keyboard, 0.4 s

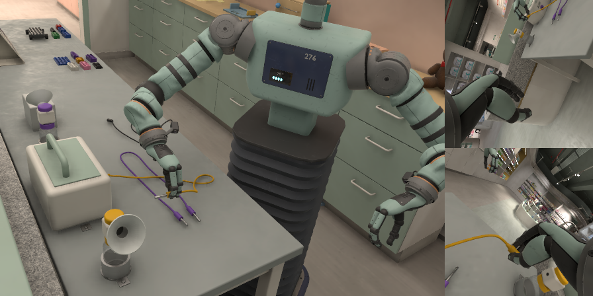R -52 568 749, 17 96 -23, 50 -28 -82, 8, tips 13 28 104, 17 50 105, 3 48 105. L 403 558 631, -7 94 -33, 94 17 30, 26, tips 13 -20 104, 18 -58 105, 3 -59 105. Base. Camera 708, 6 51 86, 99 -11 0

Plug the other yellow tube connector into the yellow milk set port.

R> a26 f6 s56 k1 q6 x8 thumb -1 -4 2 index 1 4 2 middle 0 2 1
